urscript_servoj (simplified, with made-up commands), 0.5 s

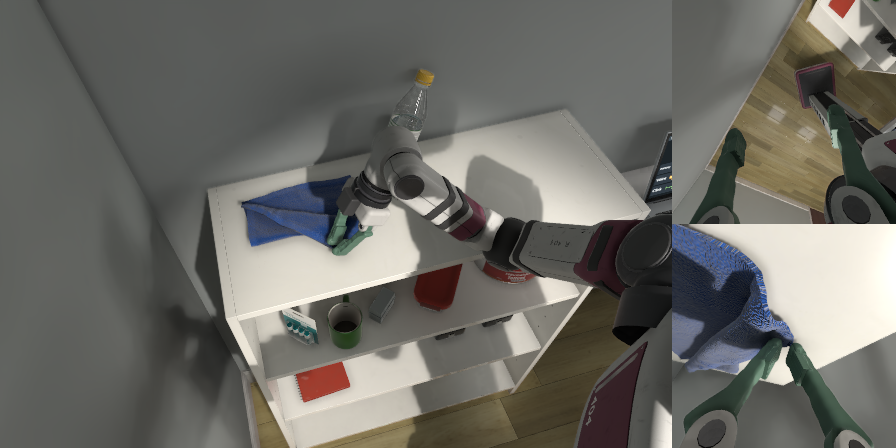R joints 30 27 110 50 -107 -18, 518 -237 1070, 33 38 -87, -75 66 0, 8. L joints 15 136 116 -42 85 -158, 271 287 1315, 0 0 -100, 0 -100 0, 100. Torso joints 875. Camera 281 205 1802, 29 -53 -80, -90 -43 -4
right: servoj([0.5272, 0.4646, 1.9197, 0.8804, -1.8762, -0.3121])
right: rq_move(234)
left: servoj([0.2611, 2.3752, 2.0170, -0.7311, 1.4889, -2.7612])
left: rq_move(0)
set_torso([0.875])

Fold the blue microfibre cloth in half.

right: servoj([0.5389, 0.4736, 1.8888, 0.8853, -1.8633, -0.3274])
right: rq_move(244)
